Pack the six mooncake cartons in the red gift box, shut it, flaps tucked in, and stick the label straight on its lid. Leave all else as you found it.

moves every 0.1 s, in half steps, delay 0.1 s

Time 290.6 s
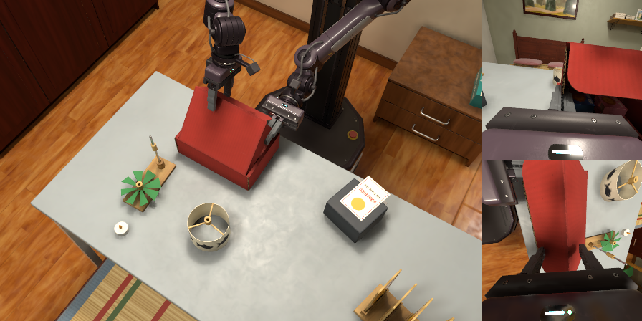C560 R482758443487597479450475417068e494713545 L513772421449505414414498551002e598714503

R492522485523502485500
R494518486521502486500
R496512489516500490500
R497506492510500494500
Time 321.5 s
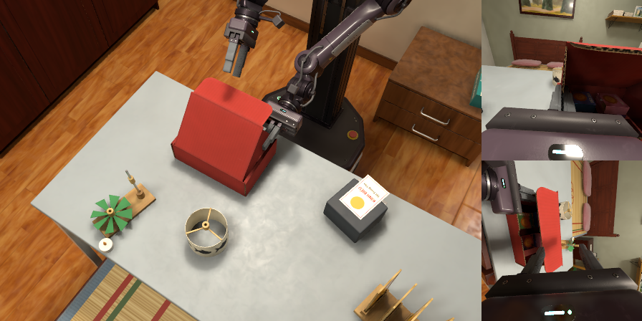C560 R491737450472559424471420448068e449685552 L511772416448506415415501553002e598714500

R487502487527506491500
R487506487524506492500
R486510484526506493500
R481512479529508492500
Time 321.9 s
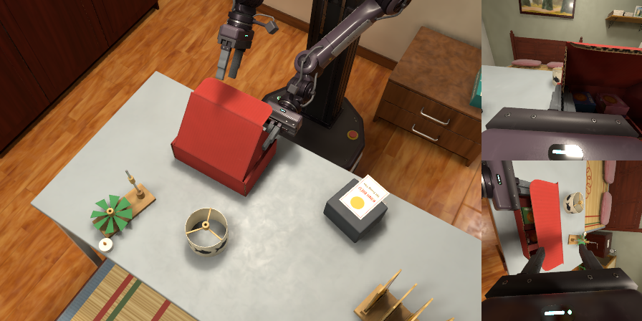C560 R487737447472574439463433436068e458695559 L511772416448506415415501553002e598714500

R479514483530508490500
R484510487522506491500
R491504491513504496500
R497500496507502499500
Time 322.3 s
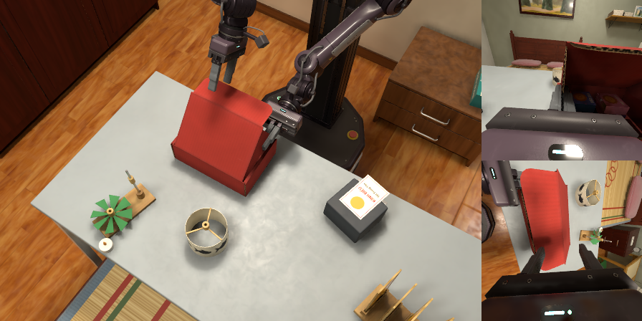C560 R483740443476587457455451426068e483710553 L511772416447506415415501553002e598714500

hold
R499496502
hold
hold
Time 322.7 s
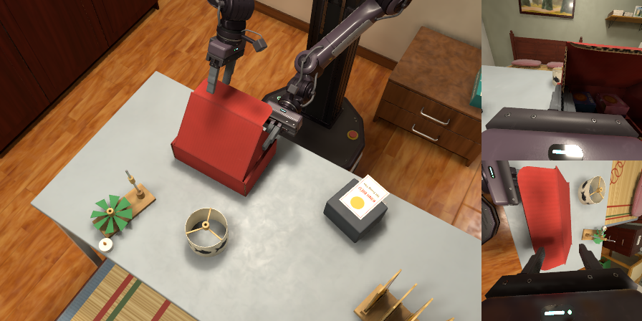C560 R483741443476588460454453425068e486711551 L511772416447506415415501553002e598714500

hold
hold
R504498500 L503498499
R505498498 L505498498
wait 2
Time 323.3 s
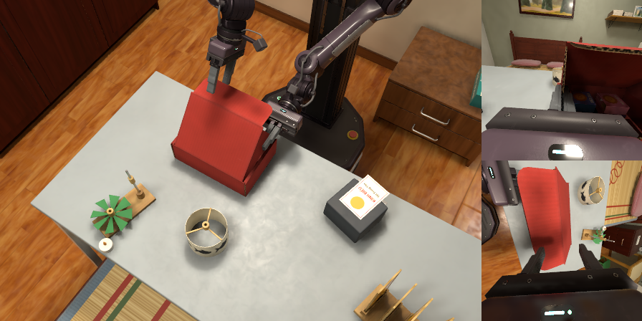C560 R483740442476588460454453425068e486711551 L511772416447506415415501553002e598714500

hold
R502510501
R502522501
R502530501
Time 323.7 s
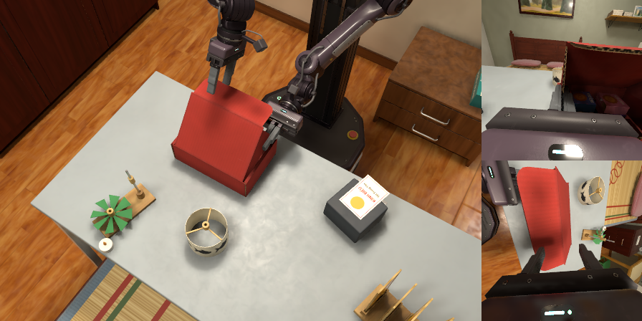C560 R483741442476588460454453425068e485711551 L511772416447506415415501553002e598714500

R502532501
R502534501501500498500
R501534498504500497500
R500532496506500496500
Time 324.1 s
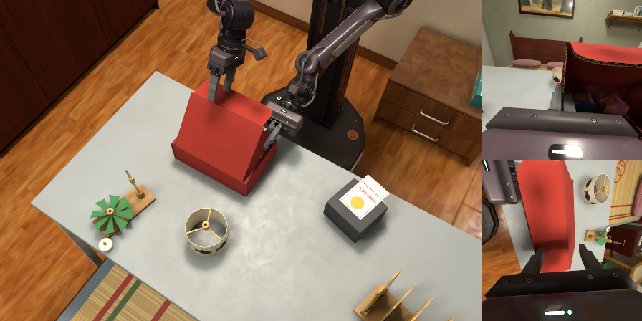C560 R483749442476589460454454424068e482710552 L511772416447506415415501553002e598714500

R497528492510500494500
R496524489515500492500
R495522488519500489500
R495522488520500488500
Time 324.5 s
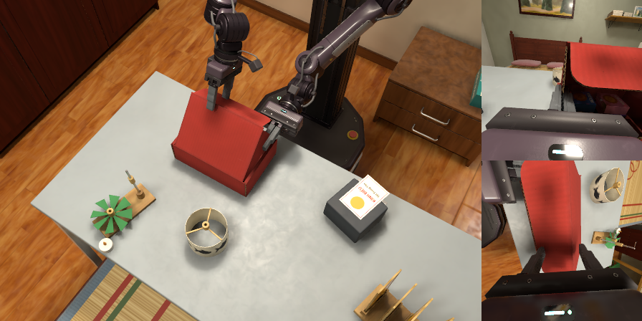C560 R482755440480593468452462421068e487711547 L511772416447506415415501553002e598714500

R493522487522500487500
R493518487522500487500
R494516486520500488500
R494516486520500488500
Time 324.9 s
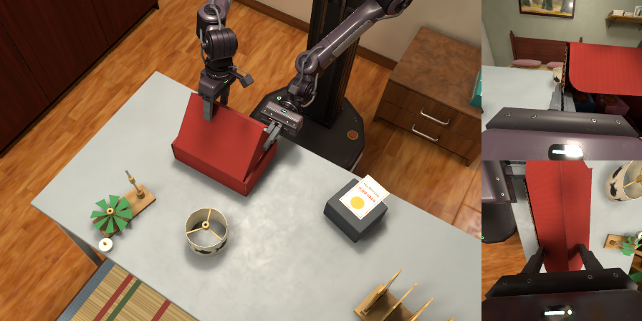C560 R480760437491598484449482416068e497711534 L511772416447506415415501553002e598714500

R493514487519500489500
R496510491513500491500
R497506496509500496500
R498504499
